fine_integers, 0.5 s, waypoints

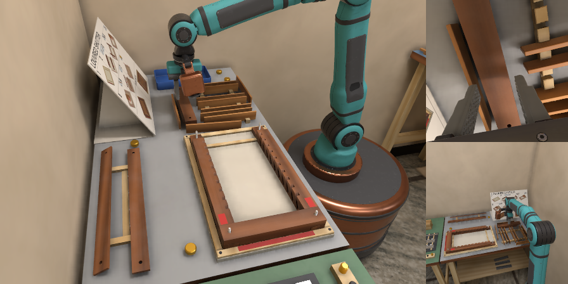R 731 20 70, 0 1 -100, -100 -6 0, 44. Camera 794 966 607, -13 -77 -62, -99 16 2
73105,2013,7039,-22883,21461,147,4433

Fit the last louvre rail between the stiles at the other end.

73534,785,6670,-23339,21092,69,4432
